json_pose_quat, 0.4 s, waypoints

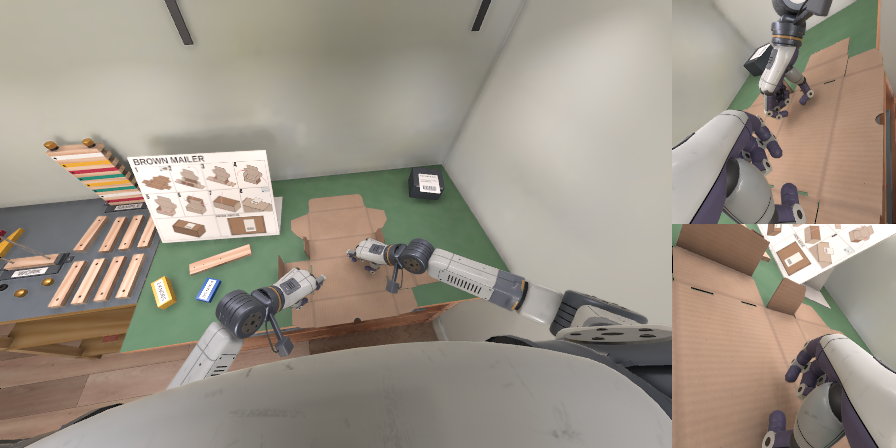R 433 -138 15, 12 17 -98, 61 76 21, 20, tips 17 21 108, 17 69 108, 6 43 74, -10 40 66, -21 39 60. L 333 25 85, 14 -19 -97, -56 79 -23, 18, tips 17 -24 107, 17 -70 107, 7 -44 74, -10 -40 66, -21 -39 59. Base. Head -9 54. Camera 121 -11 704, 58 -9 -81, -15 -99 0
{"right": {"position": [0.433, -0.138, 0.015], "rotation": [0.029, 0.330, 0.938, 0.099], "gripper": 0.020, "thumb": [0.017, 0.021, 0.108], "index": [0.017, 0.069, 0.108], "middle": [0.006, 0.043, 0.074], "ring": [-0.010, 0.040, 0.066], "little": [-0.021, 0.039, 0.060]}, "left": {"position": [0.333, 0.025, 0.085], "rotation": [0.036, -0.300, 0.946, -0.112], "gripper": 0.018, "thumb": [0.017, -0.024, 0.107], "index": [0.017, -0.070, 0.107], "middle": [0.007, -0.044, 0.074], "ring": [-0.010, -0.040, 0.066], "little": [-0.021, -0.039, 0.059]}, "base": [0.000, 0.000, 0.000], "head": [-0.150, 0.950]}

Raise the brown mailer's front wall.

{"right": {"position": [0.446, -0.113, 0.018], "rotation": [-0.105, 0.264, 0.950, 0.132], "gripper": 0.018, "thumb": [0.017, 0.024, 0.106], "middle": [0.006, 0.044, 0.074], "ring": [-0.010, 0.040, 0.065]}, "left": {"position": [0.284, -0.038, 0.049], "rotation": [0.073, -0.385, 0.905, -0.164], "gripper": 0.017, "thumb": [0.017, -0.025, 0.107]}, "head": [-0.149, 0.948]}
